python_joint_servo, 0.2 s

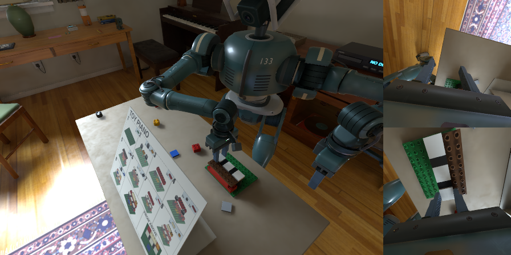R joints 80 14 -84 105 -99 96 24, 369 15 70, 0 0 -100, 92 -40 0, 31. L joints 105 72 -95 118 99 -97 -67, 380 316 161, 0 0 -100, 91 -41 0, 60. Torso joints 248. Base. Camera 817 177 633, -63 -40 -66, -51 86 -4
right.servo_j([1.395, 0.238, -1.472, 1.832, -1.719, 1.674, 0.420])
right.gripper.move(0.031)
left.servo_j([1.838, 1.258, -1.651, 2.064, 1.723, -1.688, -1.177])
left.gripper.move(0.060)
torso.move(0.248)
base.move(0.000, 0.000, 0.000)

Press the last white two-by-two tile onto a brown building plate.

right.servo_j([1.385, 0.243, -1.480, 1.830, -1.729, 1.663, 0.414])
right.gripper.move(0.018)
left.servo_j([1.836, 1.257, -1.651, 2.062, 1.723, -1.688, -1.178])
